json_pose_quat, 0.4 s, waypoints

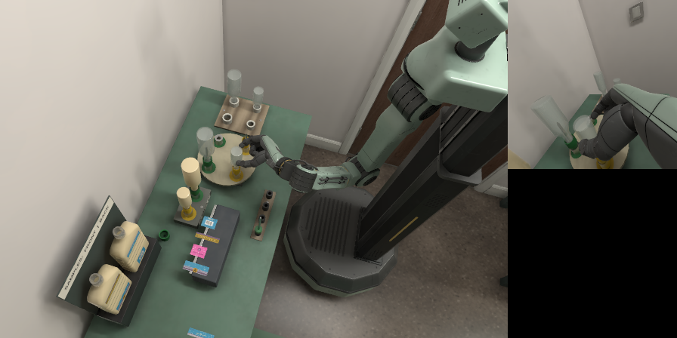R 528 119 196, 81 10 -58, 13 -99 1, 31, tips 20 22 149, 20 90 150, 8 53 88, -14 49 78. Base. Camera 375 775 1361, 7 -46 -88, -97 -25 5
{"arm": {"position": [0.528, 0.119, 0.196], "rotation": [0.026, -0.886, -0.058, -0.460], "gripper": 0.031, "thumb": [0.020, 0.022, 0.149], "index": [0.020, 0.090, 0.150], "middle": [0.008, 0.053, 0.088], "ring": [-0.014, 0.049, 0.078]}, "base": [0.000, 0.000, 0.000]}

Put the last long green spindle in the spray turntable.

{"arm": {"position": [0.491, 0.136, 0.190], "rotation": [0.033, -0.886, -0.078, -0.456], "gripper": 0.030, "middle": [0.008, 0.053, 0.090], "ring": [-0.014, 0.048, 0.079]}}
